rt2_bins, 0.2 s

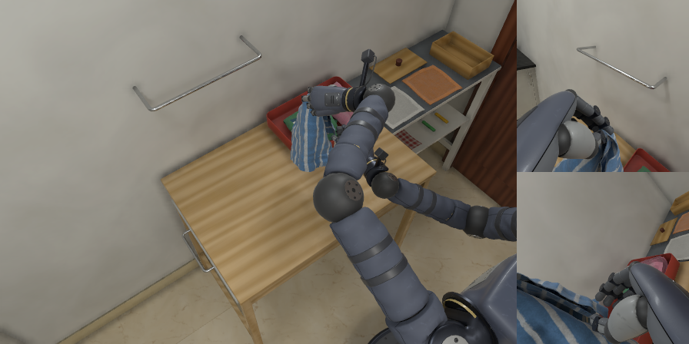R 676 -16 1111, 89 44 -9, 44 -90 0, 19, tips 15 31 124, 21 64 125, 4 65 126, -13 65 122, -28 67 109. L 724 34 1271, 70 -26 -67, -44 -89 -10, 0, tips 10 -52 120, 22 -54 125, 4 -60 127, -11 -45 119, -28 -52 109. Base. Camera 43 551 2099, 53 -24 -81, -51 -86 -8

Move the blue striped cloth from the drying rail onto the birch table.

0 134 132 129 128 128 128 200 128 128 128 128 128 128 128 128 128 128 128 128 128 128 128 128 128 128 128 128 128 255 128 128 128 128 128 128 128 128 128 128 128 128 128 128 128 128 128 128
